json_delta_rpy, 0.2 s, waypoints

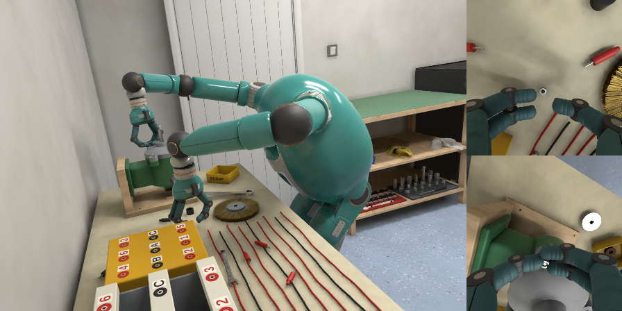R 581 -64 984, -6 9 -99, -87 -50 1, 0, tips 0 -9 128, 12 4 128, -12 10 130. L 501 308 830, 0 0 -100, -91 -40 0, 18, tips 0 18 129, 12 -17 131, -12 -17 131. Base. Camera 577 1176 1282, -23 -93 -29, -96 27 -12

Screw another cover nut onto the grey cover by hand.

{"right": {"position": {"x": 0.0, "y": 0.1, "z": 0.1}, "rotation": {"roll": 0.0, "pitch": 0.0, "yaw": -2.0}, "thumb": {"thumb_x": 0.0, "thumb_y": 4.0, "thumb_z": -2.0}, "index": {"index_x": 0.0, "index_y": 0.0, "index_z": 1.0}, "middle": {"middle_x": 0.0, "middle_y": -5.0, "middle_z": -2.0}}, "left": {"position": {"x": 0.1, "y": 0.1, "z": 0.0}, "thumb": {"thumb_x": 0.0, "thumb_y": -0.3, "thumb_z": 0.1}, "index": {"index_x": 0.0, "index_y": 0.1, "index_z": 0.1}, "middle": {"middle_x": 0.0, "middle_y": 0.0, "middle_z": -0.1}}}
